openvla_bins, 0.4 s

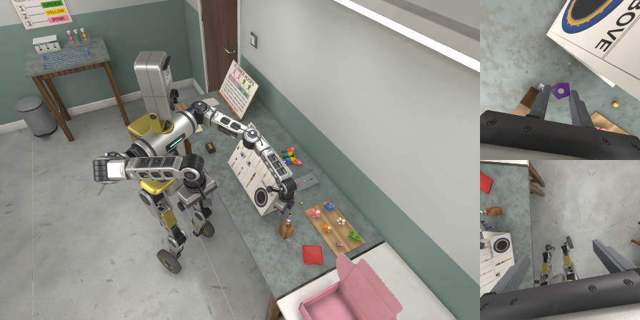R -136 162 985, 0 68 73, -73 50 -46, 110. L 209 256 1434, -2 67 74, 65 -55 52, 33. Base. Camera 1296, 0 -68 -73

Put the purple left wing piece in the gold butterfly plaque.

128 128 128 128 128 128 255 129 80 66 130 122 121 61 128 128 128
